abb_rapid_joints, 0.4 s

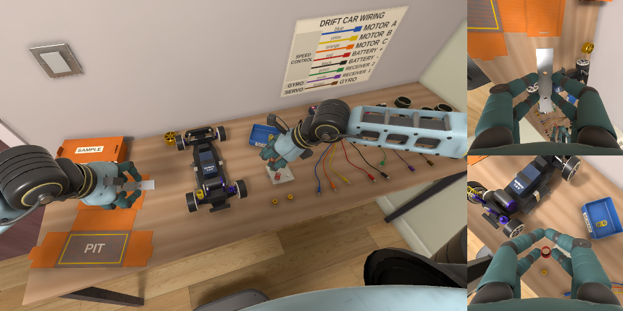R joints 76 79 -95 124 -107 47 -83, 452 -229 159, 37 33 -87, 67 -74 0, 0, tips 19 -7 130, 19 6 130, -19 17 131, -19 -14 131. L joints 46 58 -55 132 -122 78 48, 437 139 203, 37 -27 -89, 88 -22 43, 18, tips 19 17 131, 19 -17 131, -19 -16 131, -19 17 131. Torso joints 763. Base. Head -17 53. Camera 124 -22 655, 58 -18 -80, -29 -96 0
T_ROB_R: MoveAbsJ [76.3,78.6,-95.2,124.4,-106.9,46.7,-83.0], vmax, fine, tool0;
T_ROB_R: g_MoveTo 0.0;
T_ROB_R: Set_thumb [18.6,-7.1,130.2];
T_ROB_R: Set_index [18.6,6.2,130.3];
T_ROB_R: Set_middle [-18.6,16.6,130.9];
T_ROB_R: Set_ring [-18.6,-13.7,131.0];
T_ROB_L: MoveAbsJ [46.3,58.3,-54.6,131.6,-121.5,77.5,48.2], vmax, fine, tool0;
T_ROB_L: g_MoveTo 17.8;
T_ROB_L: Set_thumb [18.6,16.8,130.9];
T_ROB_L: Set_index [18.6,-17.2,130.8];
T_ROB_L: Set_middle [-18.6,-16.2,131.4];
T_ROB_L: Set_ring [-18.6,17.1,130.7];
Set_torso [763.0];
Set_base [0.0,0.0,0.0];
Set_head [-17.1,52.7];

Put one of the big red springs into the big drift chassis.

T_ROB_R: MoveAbsJ [74.4,62.4,-95.1,127.8,-122.0,52.8,-60.7], vmax, fine, tool0;
T_ROB_R: Set_thumb [18.8,-5.9,130.2];
T_ROB_R: Set_index [18.6,3.2,128.9];
T_ROB_R: Set_middle [-18.6,11.9,129.6];
T_ROB_R: Set_ring [-18.6,-8.8,129.5];
T_ROB_L: MoveAbsJ [46.2,58.3,-54.6,131.6,-121.5,77.5,48.2], vmax, fine, tool0;
T_ROB_L: g_MoveTo 2.4;
T_ROB_L: Set_thumb [18.6,12.4,129.7];
T_ROB_L: Set_index [18.6,-9.8,128.6];
T_ROB_L: Set_middle [-18.6,-7.2,128.4];
T_ROB_L: Set_ring [-18.6,10.1,128.7];
